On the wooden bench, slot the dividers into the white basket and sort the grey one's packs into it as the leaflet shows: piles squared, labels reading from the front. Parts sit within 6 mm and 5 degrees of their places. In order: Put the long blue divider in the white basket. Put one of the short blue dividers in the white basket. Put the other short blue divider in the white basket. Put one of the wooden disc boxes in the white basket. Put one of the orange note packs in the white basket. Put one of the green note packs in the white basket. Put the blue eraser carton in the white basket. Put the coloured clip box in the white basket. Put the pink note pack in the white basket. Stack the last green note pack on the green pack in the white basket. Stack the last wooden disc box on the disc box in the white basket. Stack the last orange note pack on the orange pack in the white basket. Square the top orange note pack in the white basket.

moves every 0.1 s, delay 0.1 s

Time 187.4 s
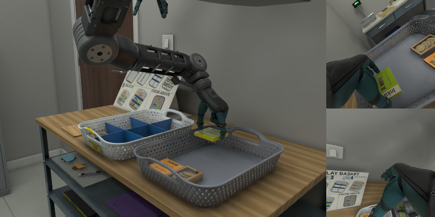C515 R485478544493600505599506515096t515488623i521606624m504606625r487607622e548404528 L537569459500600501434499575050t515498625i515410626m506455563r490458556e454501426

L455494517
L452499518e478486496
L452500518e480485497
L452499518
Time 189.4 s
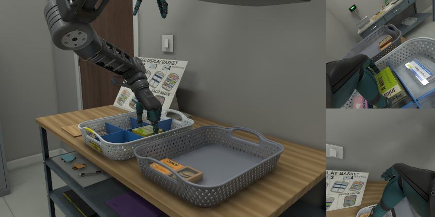C515 R485478544493600505599506515096t515488623i521606624m504606625r487607622e548404528 L487579477500600500435500576050t515498625i515410626m506455563r490458556e443493424

L500515500e506502504
L500511500
L500508501t500488500i501512500m500500499r500499499
L500505500t500496500i500504500m500500499r500499500
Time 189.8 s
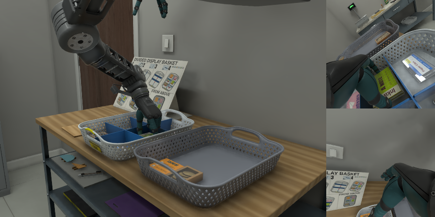C515 R485478544493600505599506515096t515488623i521606624m504606625r487607622e548404528 L488586477500600500435500576050t515498625i515410626m506455563r490458556e446495425

Lt500501500i500499500m500500501r500501500
Lt500502500i500497500m500500501r500501501
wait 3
Lt500501500m500501504r500501504
Li500499500m500500506r500501505
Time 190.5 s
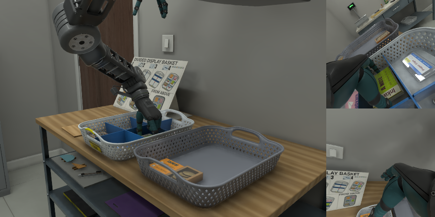C515 R485478544493600505599506515096t515488623i521606624m504606625r487607622e548404528 L488586477500600500435500576054t515501624i515407626m506455564r490458557e447496425

Lm500500506r500501506
Li500499500m500500506r500501505
L500499500r500501504
L500491500m500501503
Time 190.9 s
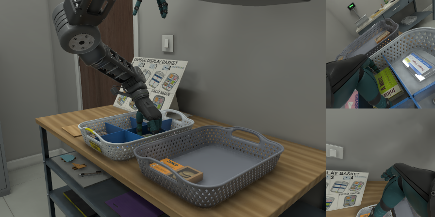C515 R485478544493600505599506515096t515488623i521606624m504606625r487607622e548404528 L488586477500600500435500576056t515501624i515405626m506456572r490460564e447496425

L500482500
L501470498m500500501
L503463492t500498500
L508467477t500499500i500501500
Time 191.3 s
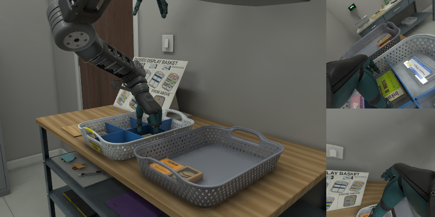C515 R485478544493600505599506515096t515488623i521606624m504606625r487607622e548404528 L488577476500600501435500576055t515501624i515405626m506457574r490460566e441492422

L514478462t500499500i500500499e478494474
L519489452t500495501i500505501m500500499e482498471
L520497449t500498500i500502500m500500501e486501469
L520500448499499500500t500495500i500505500m500500499
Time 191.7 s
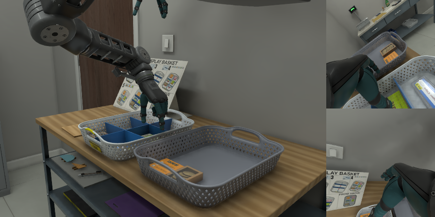C515 R485478544493600505599506515096t515488623i521606624m504606625r487607622e548404528 L494568460500600501435499576051t515498625i515408626m506456574r490460566e433491410

L520501448t500499500i500501500m500500501
L520500449t500496500i500504500m500500499
L520500448t500499500i500501500m500500501
L519500448t500495500i500505500m500500499r500500499
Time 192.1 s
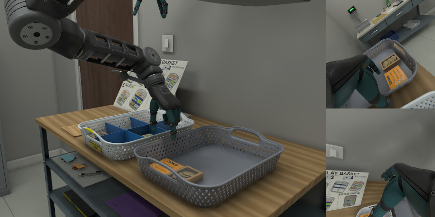C515 R485478544493600505599506515096t515488623i521606624m504606625r487607622e548404528 L503569438499600500434499575046t515495625i515412626m506456574r490460566e430492397

L519501449t500501500i500499500m500500501r500500501
L518504454500499500500t500501500
L515509461r500500501
L509514474
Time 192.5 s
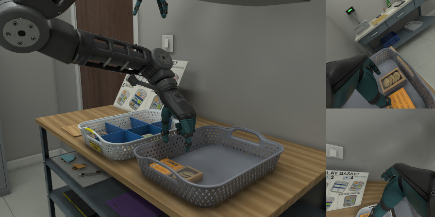C515 R485478544493600505599506515096t515488623i521606624m504606625r487607622e548404528 L511570417499600500434499575045t515494625i515412626m506456575r490460566e431494386

L505516487
L502511496
hold
hold
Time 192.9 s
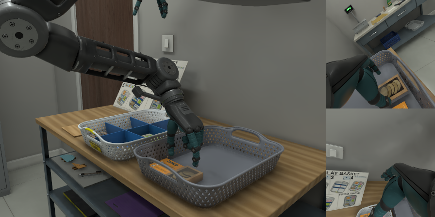C515 R485478544493600505599506515096t515488623i521606624m504606625r487607622e548404528 L513575412500600500434499575046t515495625i515411626m506456575r490460566e432495384

hold
L499506500
L499513500
L500516500e503503505
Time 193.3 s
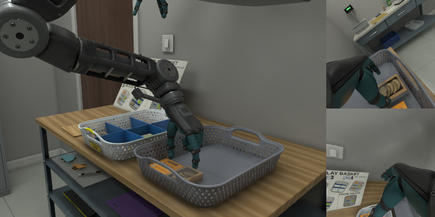C515 R485478544493600505599506515096t515488623i521606624m504606625r487607622e548404528 L513577412500600500434500575046t515495625i515411626m506456575r490460566e432496384

L501515500
L500514500
L500512499
L500511500
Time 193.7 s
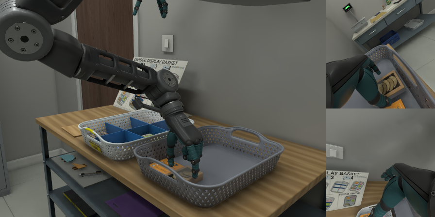C515 R485478544493600505599506515096t515488623i521606624m504606625r487607622e548404528 L513584412500600500434500575046t515495625i515411626m506456575r490460566e434498386

L500511501
L500507500
hold
hold
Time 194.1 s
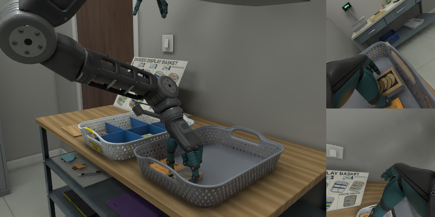C515 R485478544493600505599506515096t515488623i521606624m504606625r487607622e548404528 L513586412500600500434499575046t515495625i515411626m506456575r490460566e435499386

Lt500496500i500504500
hold
Li500504500
Lt500496500i500504500
Li500504500
Lt500496500i500504500
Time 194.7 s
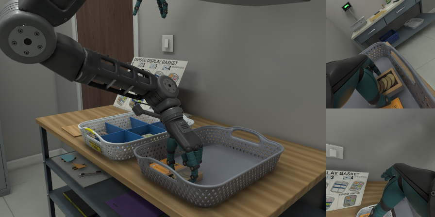C515 R485478544493600505599506515096t515488623i521606624m504606625r487607622e548404528 L513586412499600500434499575040t515492625i515417626m506456575r490460566e435499386

Lt500501500i500499500
Lt500496500i500505500m500500499r500500499
Lt501490499i501510499m500500497r500500497
Lt501485499i501515498
Lm500500497r500500497
Lt501483498i501515498m500500497r500500497
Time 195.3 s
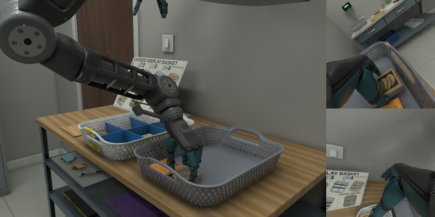C515 R485478544493600505599506515096t515488623i521606624m504606625r487607622e548404528 L513586412499600500434499575037t515490624i515420625m506456572r490460564e435499386

Lm500500497r500500497
Lm500500497r500500497
Lm500500497r500500497
L500499500
